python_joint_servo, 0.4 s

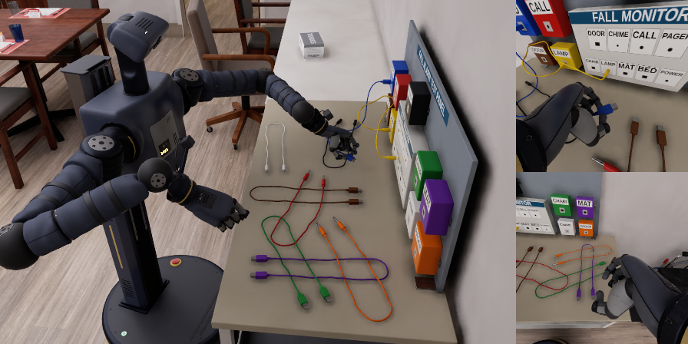R joints 74 86 -54 131 -91 62 -118, 441 -249 224, 3 50 -87, 100 -7 0, 14, tips 18 26 107, 18 67 108, 6 43 75, -10 40 67, -21 39 59. L joints 66 59 -70 110 35 -77 117, 612 295 77, 40 -30 -87, -60 -80 0, 3, tips 19 -36 106, 18 -63 108, 6 -44 63, -10 -42 56, -22 -41 51. Torso joints 594. Base. Camera 840 -1012 941, -32 76 -57, 93 36 -4
right.servo_j([1.293, 1.505, -0.936, 2.287, -1.582, 1.078, -2.053])
right.gripper.move(0.014)
right.move_thumb(0.018, 0.026, 0.107)
right.move_index(0.018, 0.067, 0.108)
right.move_middle(0.006, 0.043, 0.075)
right.move_ring(-0.010, 0.040, 0.067)
right.move_little(-0.021, 0.039, 0.059)
left.servo_j([1.153, 1.029, -1.226, 1.928, 0.606, -1.348, 2.036])
left.gripper.move(0.003)
left.move_thumb(0.019, -0.036, 0.106)
left.move_index(0.018, -0.063, 0.108)
left.move_middle(0.006, -0.044, 0.063)
left.move_ring(-0.010, -0.042, 0.056)
left.move_little(-0.022, -0.041, 0.051)
torso.move(0.594)
base.move(0.000, 0.000, 0.000)

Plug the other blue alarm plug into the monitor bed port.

right.servo_j([1.294, 1.505, -0.936, 2.287, -1.581, 1.079, -2.053])
right.gripper.move(0.015)
right.move_index(0.018, 0.068, 0.108)
left.servo_j([1.276, 1.033, -1.199, 1.942, 0.720, -1.435, 1.975])
left.gripper.move(0.000)
left.move_thumb(0.022, -0.065, 0.081)
left.move_index(0.026, -0.029, 0.080)
left.move_ring(-0.011, -0.042, 0.056)
left.move_little(-0.021, -0.041, 0.051)
